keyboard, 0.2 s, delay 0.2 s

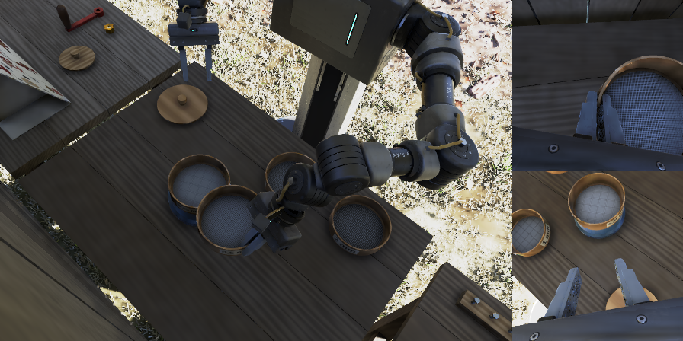R -91 704 687, 7 84 -54, -99 0 -14, 44. L 37 785 288, -50 82 -27, -48 0 88, 5. Camera 1763, 6 85 52, 100 -7 0

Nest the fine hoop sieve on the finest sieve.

L> a27 f10 w35 e3 x5
